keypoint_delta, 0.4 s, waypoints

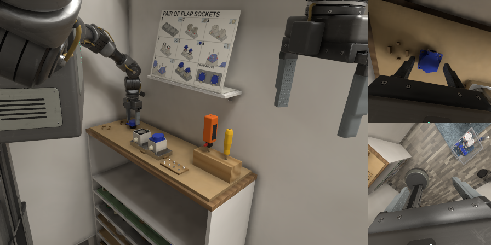R 179 103 341, 0 100 0, 32 0 -95, 110. L -258 509 1347, 0 100 0, 72 0 -69, 72. Base. Camera 570, 2 35 94, 100 -5 0

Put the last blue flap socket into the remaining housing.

R500500500 L500508500499501500500501500 B500500500
